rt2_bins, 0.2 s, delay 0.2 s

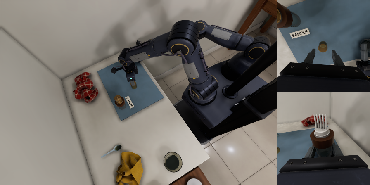R 571 397 844, 20 94 -29, 98 -21 0, 51. L 375 457 898, 0 0 -100, 91 -41 0, 56. Base. Camera -77 616 1667, 41 -17 -90, -54 -83 -9

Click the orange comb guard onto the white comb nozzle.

0 128 128 128 128 128 128 162 128 128 128 128 128 128 125 128 128 128
